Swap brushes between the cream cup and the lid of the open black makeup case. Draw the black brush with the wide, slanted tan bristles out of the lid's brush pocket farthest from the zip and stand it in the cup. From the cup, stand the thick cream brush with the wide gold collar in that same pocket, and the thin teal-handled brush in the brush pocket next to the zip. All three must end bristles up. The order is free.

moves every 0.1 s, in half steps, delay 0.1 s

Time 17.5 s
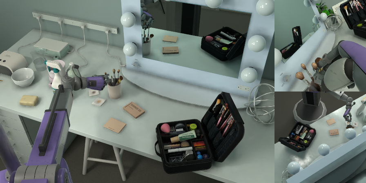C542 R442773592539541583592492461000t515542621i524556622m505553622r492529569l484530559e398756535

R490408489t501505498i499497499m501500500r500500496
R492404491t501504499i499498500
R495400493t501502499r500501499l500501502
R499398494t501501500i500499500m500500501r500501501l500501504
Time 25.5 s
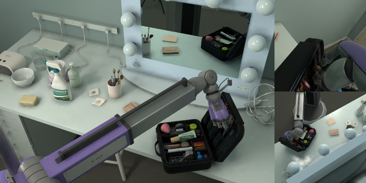C542 R585767492530595501510498401001t515540622i523557622m506554623r491531576l482532568e543722503

Rt500498500i500502500m500503500r500500501
Rt500494500i500505501m500507500l500500501
Rt500493500i500507501m500508500l500500502
Ri500504501
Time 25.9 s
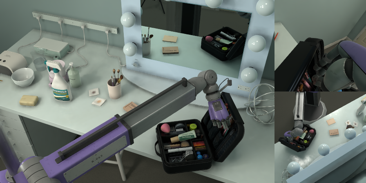C542 R585767492530595501510498401009t515536622i523561623m507559623r491531577l482532569e543722503

hold
hold
hold
hold
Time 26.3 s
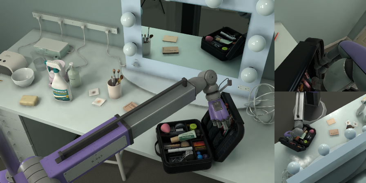C542 R585767492530595501510498401016t515532622i523564623m507563623r491531578l481532570e543722503

R493490497t500498500i500501500m500502500
R485482496t500497500i500502500m500503500
R472472501500500498500
R463468508501502494500
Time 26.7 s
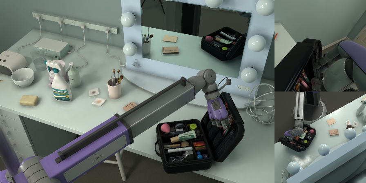C542 R583765492530595501510498401020t514530622i523565623m507566623r491531578l481532570e542721503

R456474530504502485500
R455484548507504479500
R459496568508506472500
R469504578507506468500
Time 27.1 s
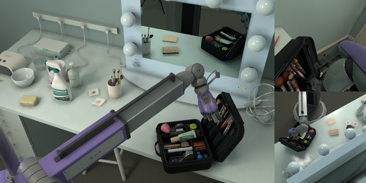C542 R575760500541591503508500400021t514529622i523566623m507566623r491531578l481532570e531718508

R481512580507506468500
R493516578509506468500
R502518573510504472500
R505518564508504474500
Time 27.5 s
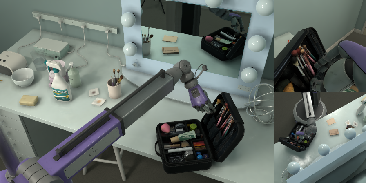C542 R572763517561579505504504400021t514529622i523566623m507566623r491531578l481532570e521724522

R504512548505502481500
R503508530504502487500
R502502512
hold
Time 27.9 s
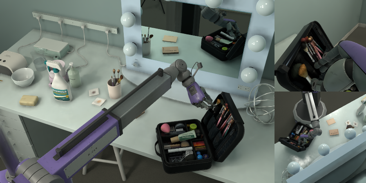C542 R574766526570571506502507400021t514529622i523566623m507566623r491531578l481532570e519731531

R498498498
hold
hold
R504502499
R508506499
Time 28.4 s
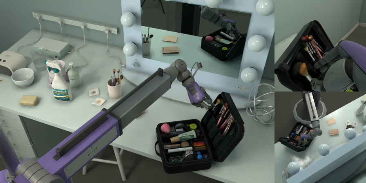C542 R574766527570571507502507400021t514529622i523566623m507566623r491531578l481532570e519731532

R514514500498500500500
R516518501
R518520501
R518518499
